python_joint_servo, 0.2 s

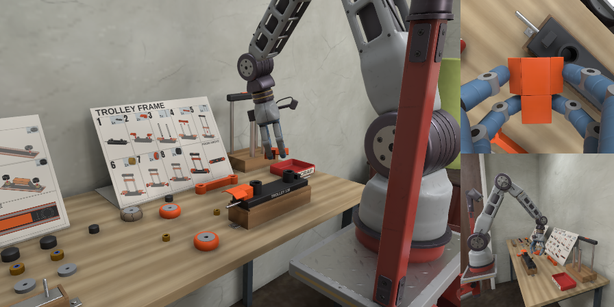R joints 6 20 120 -13 51 -129, 703 -84 143, -20 -16 -97, -67 74 2, 51, tips 18 -35 146, 18 33 146, -18 20 146, -18 -22 146. Torso joints 343. Base. Camera 55 660 426, 72 -63 -28, -66 -75 0
arm.servo_j([0.098, 0.345, 2.102, -0.230, 0.898, -2.246])
arm.gripper.move(0.051)
arm.move_thumb(0.018, -0.035, 0.146)
arm.move_index(0.018, 0.033, 0.146)
arm.move_middle(-0.018, 0.020, 0.146)
arm.move_ring(-0.018, -0.022, 0.146)
torso.move(0.343)
base.move(0.000, 0.000, 0.000)

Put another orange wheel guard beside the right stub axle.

arm.servo_j([0.112, 0.291, 2.176, -0.303, 0.835, -2.449])
arm.gripper.move(0.037)
arm.move_thumb(0.018, -0.027, 0.145)
arm.move_index(0.018, 0.022, 0.144)
arm.move_middle(-0.018, 0.009, 0.143)
arm.move_ring(-0.018, -0.012, 0.143)
